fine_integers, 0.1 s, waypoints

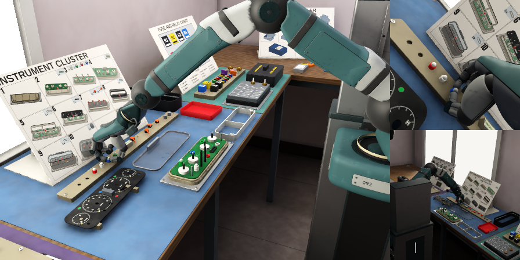R 206 -671 8, 0 -2 -100, 19 -98 2, 1, tips 18 35 105, 19 58 107, 7 44 71. Base. Camera 882 -98 514, -82 -38 -43, -41 91 -1
20599,-67086,760,31084,3006,24,118,1799,3461,10495,1893,5789,10696,665,4369,7124,0,0,0

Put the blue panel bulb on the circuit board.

20187,-66309,2850,31074,3035,50,37,1848,3881,10428,1954,5272,10572,665,4372,6895,-106,0,7
